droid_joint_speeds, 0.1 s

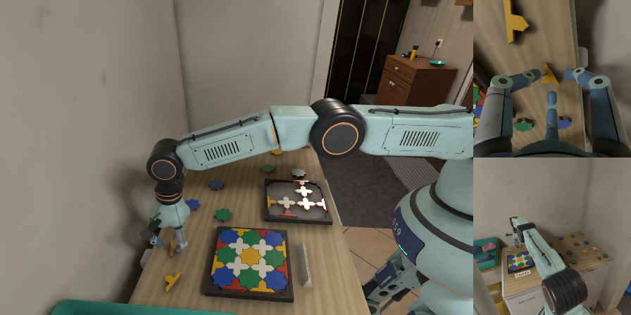R joints -7 74 29 -1 67 53, 729 96 46, 10 1 -99, 70 -71 6, 43, tips 0 -29 147, 25 15 147, -26 15 147. Torso joints 320. Base. Camera 513 549 591, 8 -85 -52, -100 -8 -1

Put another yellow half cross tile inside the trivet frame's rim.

[0.00, 0.09, -0.05, 0.00, -0.05, 0.00, 0.77, 0.000, 0.025, 0.000, -0.025, -0.015, 0.000, 0.025, -0.009, 0.000, 0.000, 0.000, 0.000, 0.00]
